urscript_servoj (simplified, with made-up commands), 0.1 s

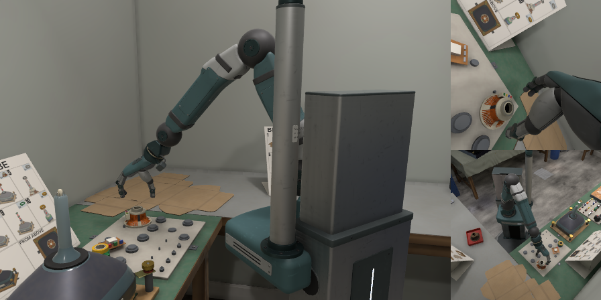R joints -35 17 121 2 -24, 489 304 101, 22 -14 -97, 59 81 2, 79, tips 15 -1 124, 24 94 125, 7 94 125. Torso joints 489. Base. Camera -582 634 473, 83 -51 -21, -52 -85 0
servoj([-0.6156, 0.2897, 2.1067, 0.0329, -0.4104])
rq_move(44)
set_thumb([0.015, -0.001, 0.124])
set_index([0.024, 0.094, 0.125])
set_middle([0.007, 0.094, 0.125])
set_torso([0.489])
set_base([0.000, 0.000, 0.0000])

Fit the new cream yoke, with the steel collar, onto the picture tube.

servoj([-0.6006, 0.2824, 2.0924, 0.0822, -0.2558])
rq_move(43)
set_thumb([0.015, -0.002, 0.124])
set_middle([0.007, 0.095, 0.125])
